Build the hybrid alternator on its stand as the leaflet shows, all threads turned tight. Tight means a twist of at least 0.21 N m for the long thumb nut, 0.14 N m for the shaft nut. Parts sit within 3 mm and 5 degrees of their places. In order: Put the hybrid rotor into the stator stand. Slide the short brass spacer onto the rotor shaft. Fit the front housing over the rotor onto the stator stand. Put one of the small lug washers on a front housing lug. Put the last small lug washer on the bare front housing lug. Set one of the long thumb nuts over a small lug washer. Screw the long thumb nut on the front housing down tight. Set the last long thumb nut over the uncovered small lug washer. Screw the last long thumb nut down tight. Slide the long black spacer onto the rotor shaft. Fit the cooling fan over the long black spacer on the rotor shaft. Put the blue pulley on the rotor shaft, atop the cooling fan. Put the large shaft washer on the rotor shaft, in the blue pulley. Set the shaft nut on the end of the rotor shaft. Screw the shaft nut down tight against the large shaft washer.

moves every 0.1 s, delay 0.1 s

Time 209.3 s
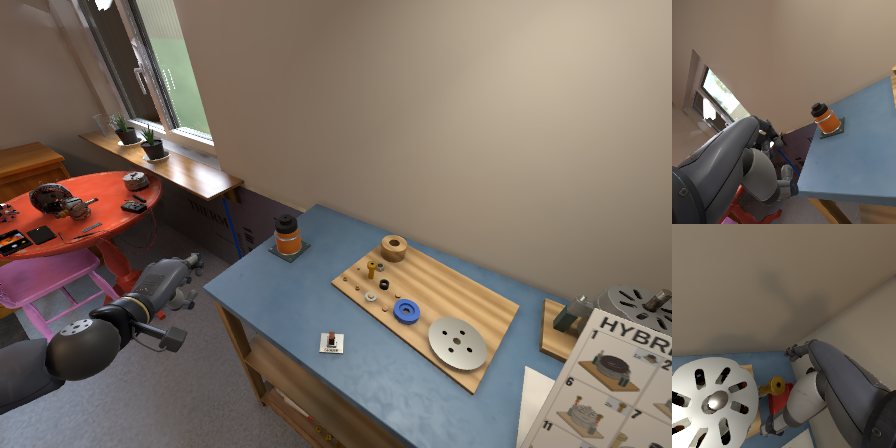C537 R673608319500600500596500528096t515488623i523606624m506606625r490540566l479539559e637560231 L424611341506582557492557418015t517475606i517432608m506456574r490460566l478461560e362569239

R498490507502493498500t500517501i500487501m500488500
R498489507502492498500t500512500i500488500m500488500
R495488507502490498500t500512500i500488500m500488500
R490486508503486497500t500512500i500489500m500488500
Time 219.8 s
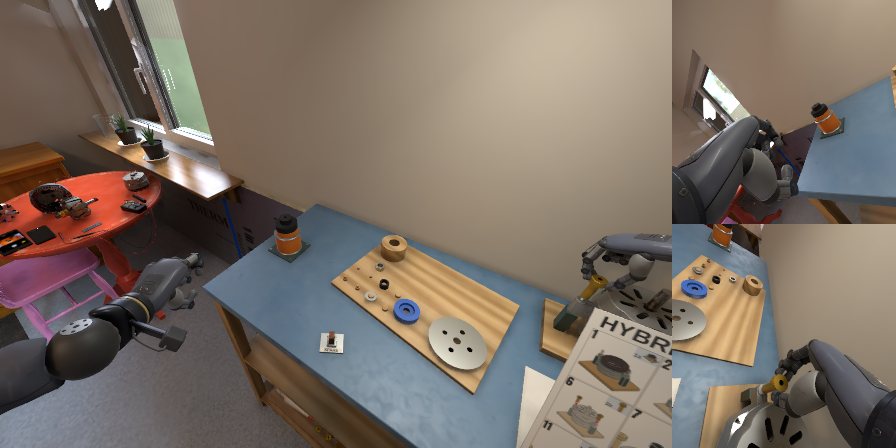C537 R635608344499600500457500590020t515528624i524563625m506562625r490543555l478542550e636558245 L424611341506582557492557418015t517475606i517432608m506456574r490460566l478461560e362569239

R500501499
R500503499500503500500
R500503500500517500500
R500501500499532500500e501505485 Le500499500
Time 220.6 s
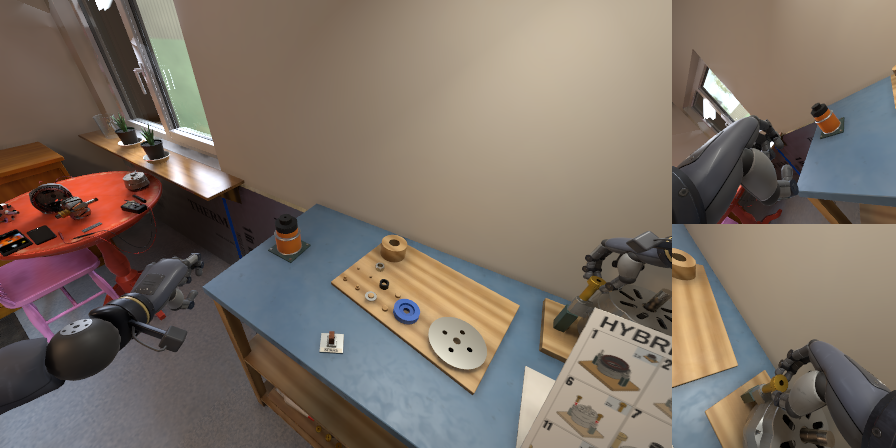C537 R635609344499600500518501598019t514528624i524563625m506562625r490543555l478542550e637559240 L424611341506582557492557418015t517475606i517432608m506456574r490460566l478461560e362569239

R499500500500543500500
R500500500500545500500t504521494
R500500501499548500500
R499500501499549500500
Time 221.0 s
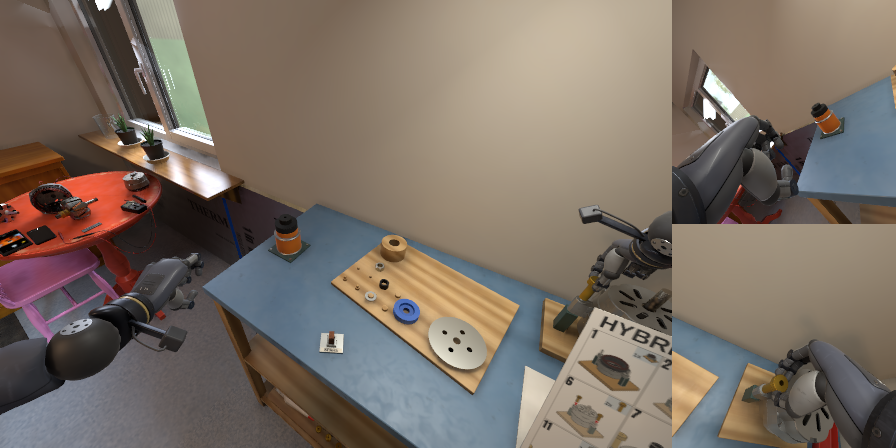C537 R635609344499600500575501566020t514528624i524563625m506562625r490543555l478542550e636558246 L424611341506582557492557418015t517475606i517432608m506456574r490460566l478461560e362569239

R499500501499545499500
R499499501499527499500
R500499501499510500500
Rt505522493i498490497
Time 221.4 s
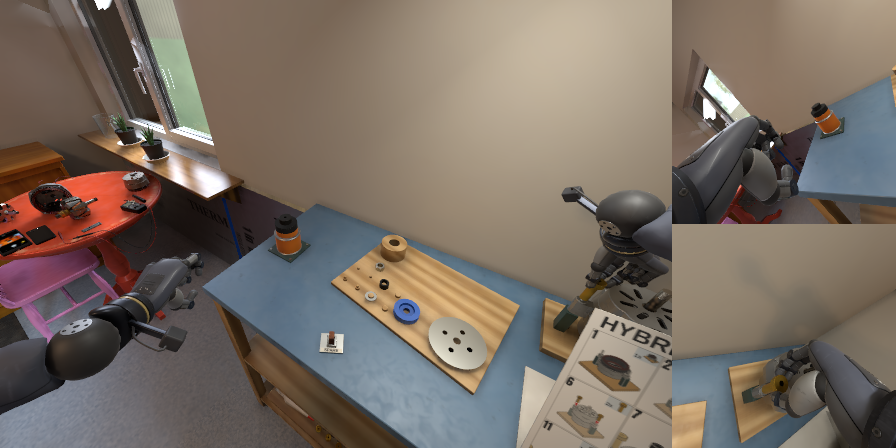C537 R635609343500600500598500519020t514527624i524562625m506562625r490543555l478542550e634557260 L424611341506582557492557418015t517475606i517432608m506456574r490460566l478461560e362569239

hold
R500500501t503517495i498492498m500493497
Rt500506499i499497499m500498499
Rt499499500i500501500m500501500
Rt500498500i500502500m500502500
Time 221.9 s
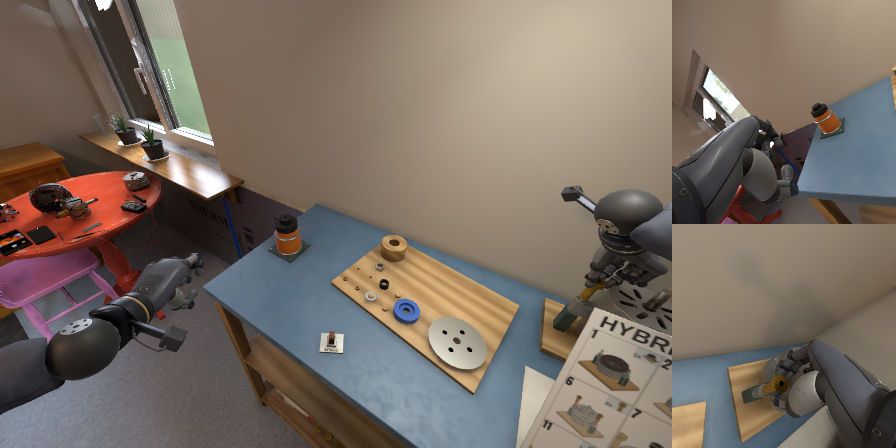C537 R635609344500600500598500518020t514527624i524563626m506562625r490543555l478542550e634557261 L424611341506582557492557418015t517475606i517432608m506456574r490460566l478461560e362569239

Rt500497500i500503500m500503500
Rt500496500i500504500m500504500
R499500500t501494500i500507500m500509500r500498504l500498504
Rt501497500m500507500l500499503
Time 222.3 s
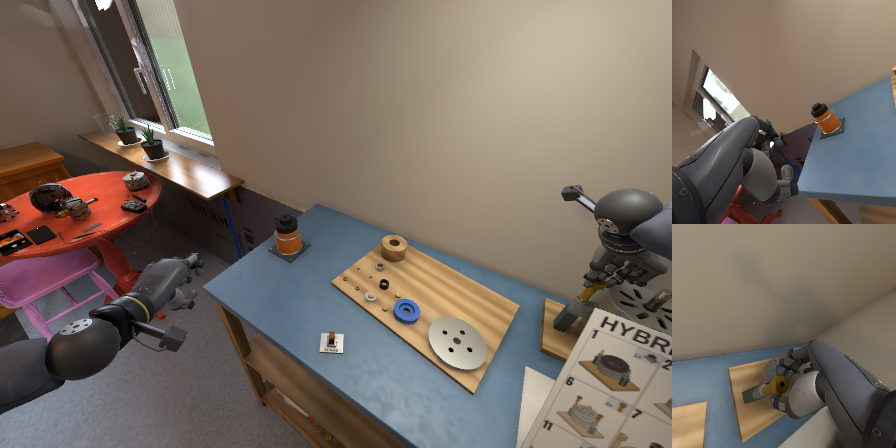C537 R635609344499600500598501518027t514524625i524566626m506565625r490543555l478542550e634557261 L424611341506582557492557418015t517475606i517432608m506456574r490460566l478461560e362569239

Rt501500500r500498507l501498506
Rr500500504l501499502
Rr500500503l501498503
Rr500500502l501499503
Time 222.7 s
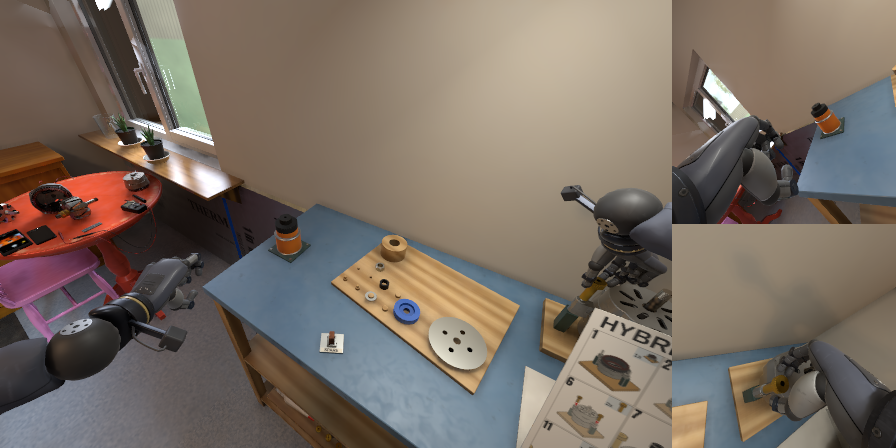C537 R635609344499600500598501518036t515521625i524571626m506572625r490541562l478540556e634557261 L424611341506582557492557418015t517475606i517432608m506456574r490460566l478461560e362569239

R500500500500496500500r500500502
R500500500500479500500r500500502l500500502
R500500500501462500500r500500502l500500501
R501500498501454501500
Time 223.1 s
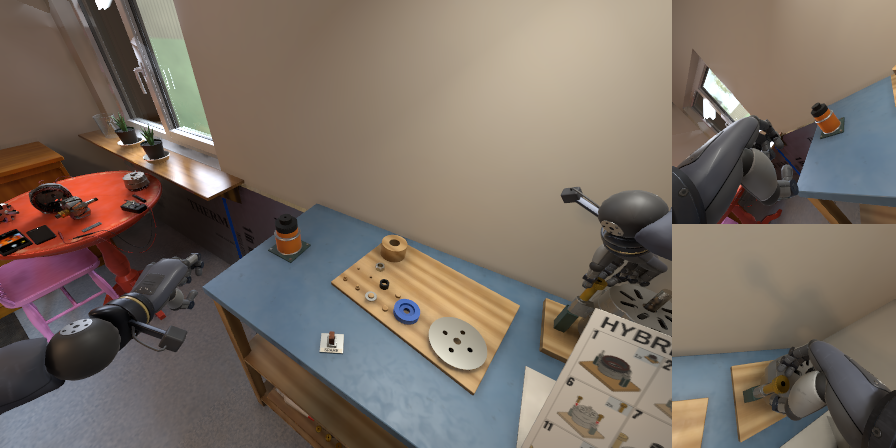C537 R635609344499600499595501532035t515522625i524571626m506572625r490541564l479539559e635557258 L425611341506582557492557418015t517475606i517432608m506456574r490460566l478461560e362569239

R501500498500452501500r500499501e504504463
R500499500501453500500
R499499501501455500500
R500499501501458500500e500504487 Le501500500
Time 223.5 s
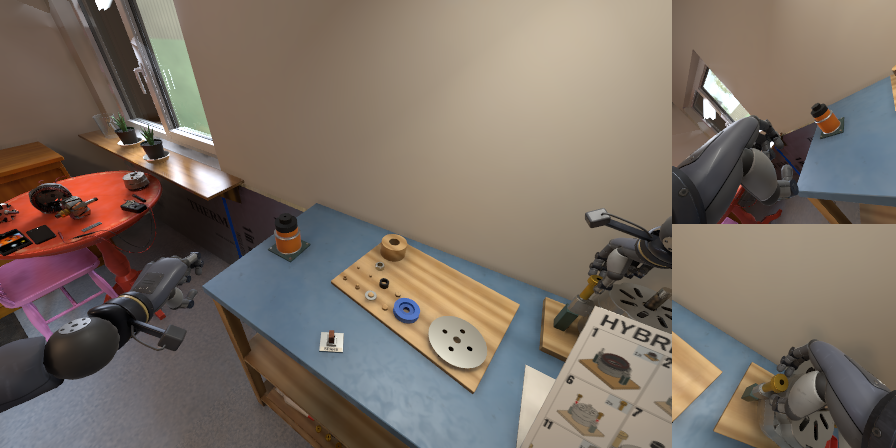C537 R635608344499600499551501586035t515522625i524571626m506572625r490540566l479539559e637558243 L424610341506582557492557418015t517475606i517432608m506456574r490460566l478461560e362569239

R500499500501459501500
R500499500501460501500
R501501500501460500500
R500500501501463500500
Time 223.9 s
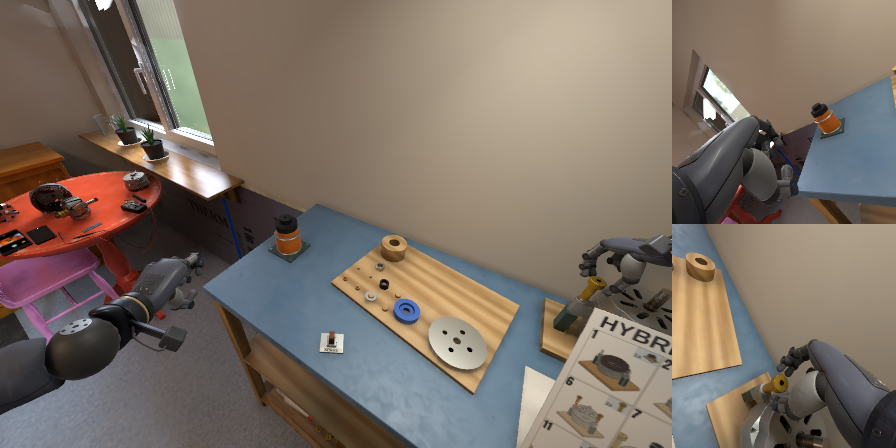C537 R635609344499600499491501600035t515522625i524571626m506572625r490540566l479539559e637559241 L424611341506582557492557418015t517475606i517432608m506456574r490460566l478461560e362570239

R499500501501477500500
R499500500501491500500
hold
R500499499
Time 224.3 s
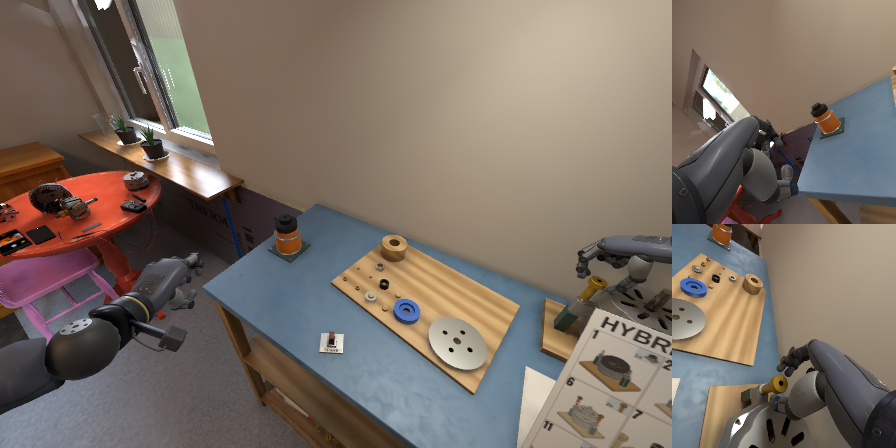C537 R635609344499600500456500590035t515522625i524571626m506572625r490540566l479539559e637559245 L424611341506582557492557418015t517475606i517432608m506456574r490460566l478461560e362570238

R500499502
R502499512
R502499519
R497499508500499499500
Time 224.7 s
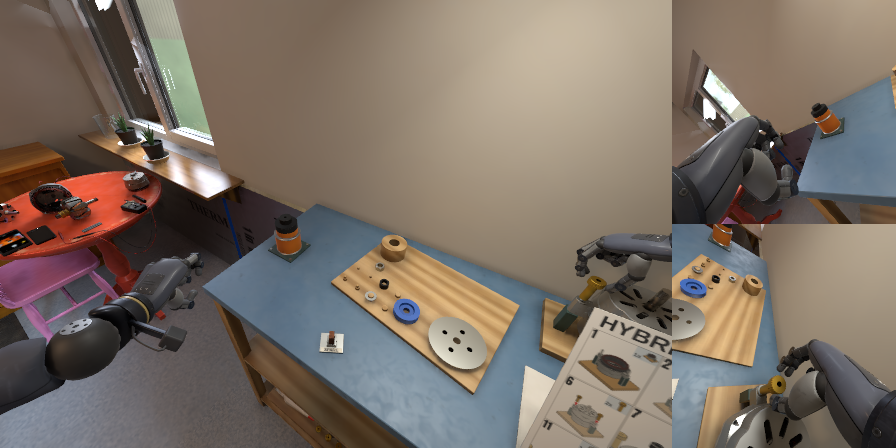C537 R635608346499600500456499590036t515521625i524571626m506572625r490540566l479539559e636558248 L424611341506582557492557418015t517475606i517432608m506456574r490460566l478461560e362570239

R491499495t500505499
R484499493500500500500t502507499
R481499495t505507499 L498500499
R489499484t507509500
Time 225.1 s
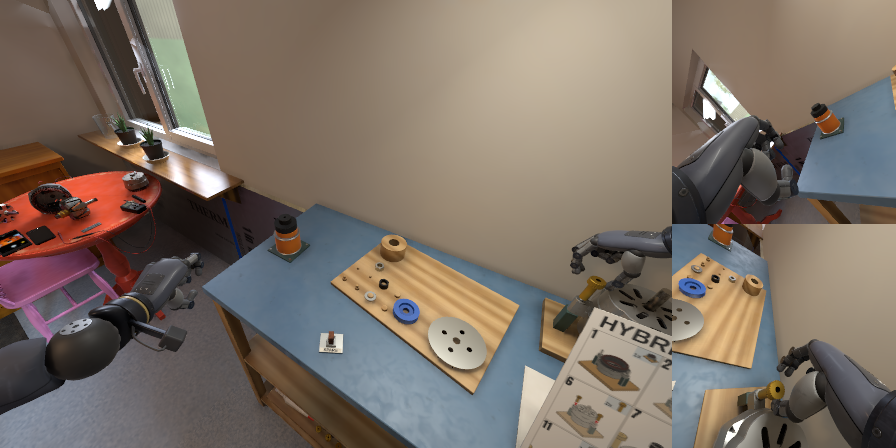C537 R633608346500600500456500590041t510516624i524571626m506572625r490540566l479539559e636558248 L424611341506582557492557418015t517475606i517432608m506456574r490460566l478461560e361570239

R502499473t505511499
R514500483t502504500 L500500500
R521500500t499499500 L502499499
R525501508t498497501m499496499
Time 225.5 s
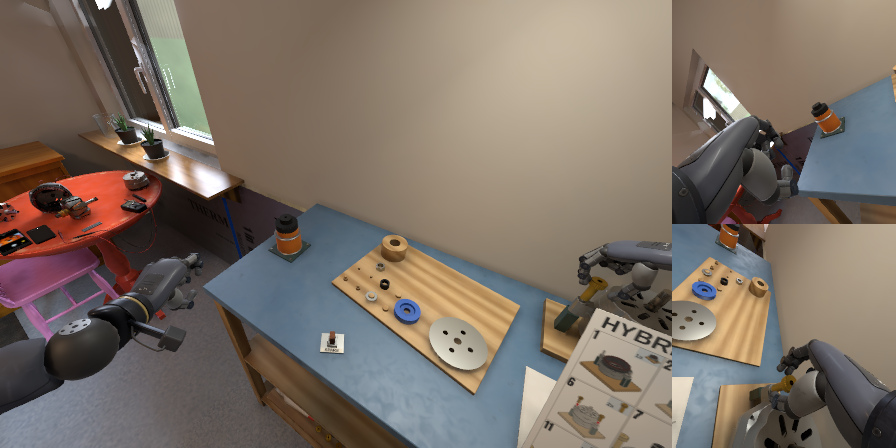C537 R633608339500600500455500590034t517525624i524571626m507576626r490540566l479539559e637559241 L424611341506582557492557418015t517475606i517432608m506456574r490460566l478461560e362569239

R522502511m499492498
R506502519t499498500
R488501525i498494499m500499500
R483500512i499498499
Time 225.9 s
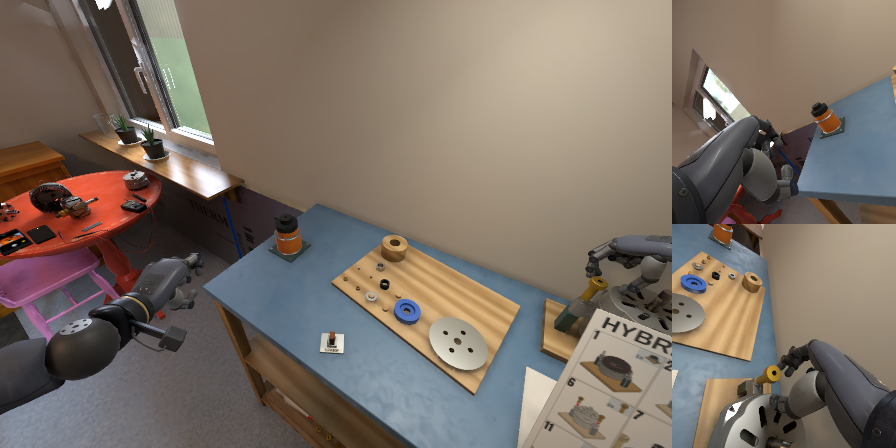C537 R639608345499600500456500590035t515522625i524573626m506571625r490540566l479539559e636558247 L424611341506582557492557418015t517475606i517432608m506456574r490460566l478461560e362570238

R485500495i499500500
R483499492t503503500i500501500m500501500
R481499495t507504500 L499499498
R489499485t508507500
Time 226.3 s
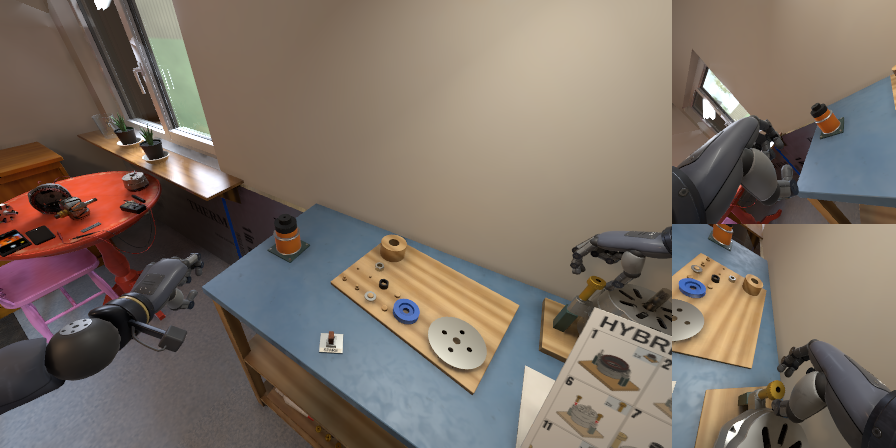C537 R633608346500600500456500590040t509517624i523571625m506571625r490540566l479539559e636558248 L424611341506582557492557418015t517475606i517432608m506456574r490460566l478461560e362570239

R502500474t506509499e501508472 Le500500499
R514500482t501503500
R520500500t499500500
R525501508t498498500 L502500501
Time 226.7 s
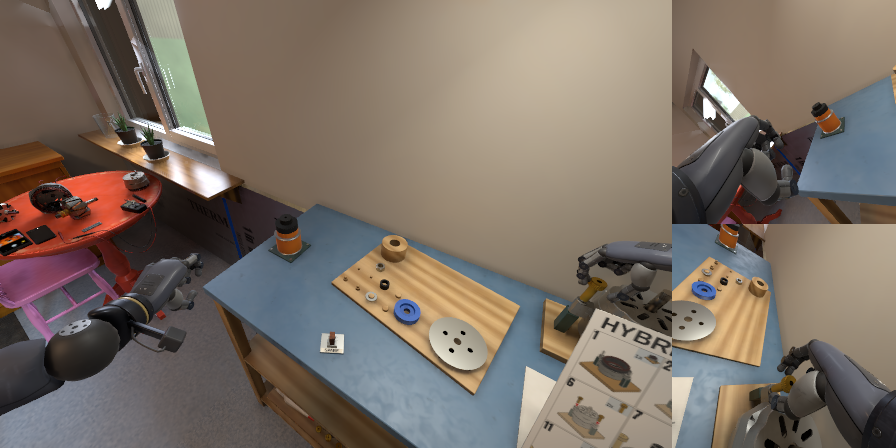C537 R633608339500600500456500590035t517524624i523572625m507575626r490540566l479539559e637560240 L424611341506582557492557418015t517475606i517432608m506456574r490460566l478461560e362570238

R523502510m499493499
R506502519m500495499
R488501525i499494499m500499499
R483500512i500498500m500501500
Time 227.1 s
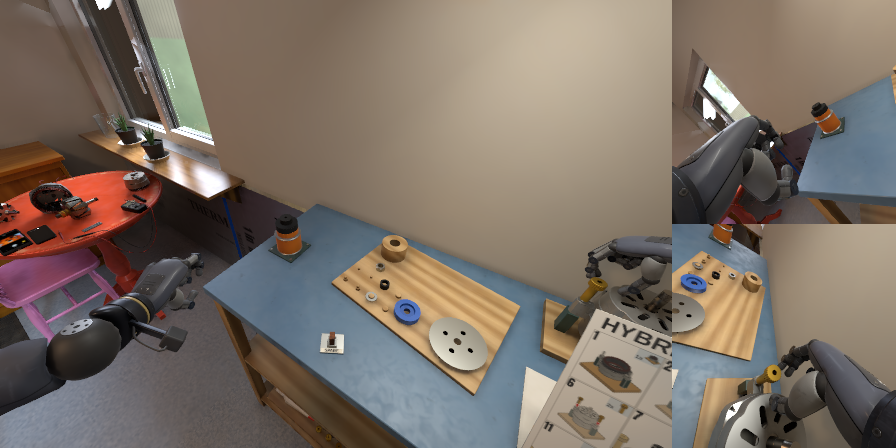C537 R639609345499600500456500590036t515522624i524573625m506571625r490540566l479539559e636559247 L424611341506582557492557418015t517475606i517432608m506456574r490460566l478461560e362570239

R485499495
R483499492t503503500
R481499495t506505500i500501500 L499499498
R490499485t507507500 L498500499
